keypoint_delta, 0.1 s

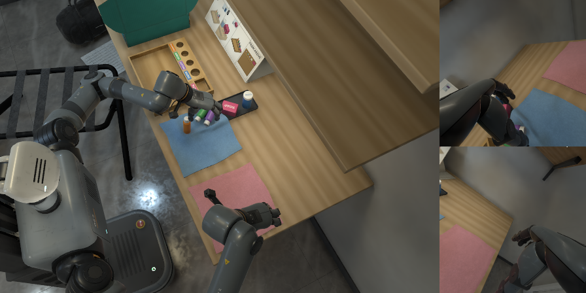R 110 944 222, 0 100 0, 93 0 37, 96, tips 17 -13 122, 29 106 123, 6 107 125, -18 107 121. L -36 1051 620, 0 100 0, -99 0 -14, 75, tips 17 0 124, 28 -91 125, 6 -92 125, -13 -40 67. Base. Camera 1207, 2 90 43, 100 -2 0

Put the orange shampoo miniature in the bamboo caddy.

R500500500 L466515515504500516497500484t500498500i500501500m500501500r500500500 B500500500
